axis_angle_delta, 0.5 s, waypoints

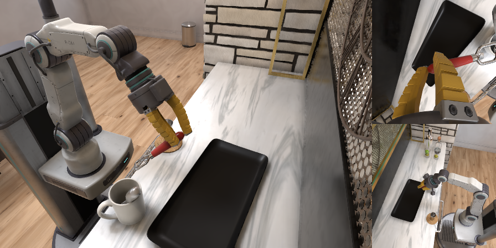R 526 -63 1122, 58 -8 -81, -65 -64 -40, 24. Camera 712 -431 1489, -32 71 -62, 92 39 -3

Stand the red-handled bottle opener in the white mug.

position: -4.2 -5.9 5.0; rotation: 0.34 -0.64 -0.69 34.8; gripper: 1.5
